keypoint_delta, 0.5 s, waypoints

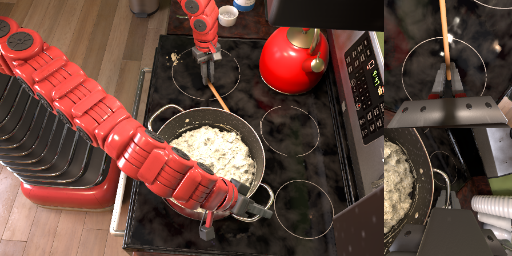R 171 747 201, 70 71 -2, 55 -57 -61, 12. L 58 855 674, 8 98 -17, -90 0 -44, 11. Camera 1784, 0 87 50, 100 0 0

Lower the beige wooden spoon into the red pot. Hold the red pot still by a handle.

R501500500506493493493506507 L521324531510501504491501495
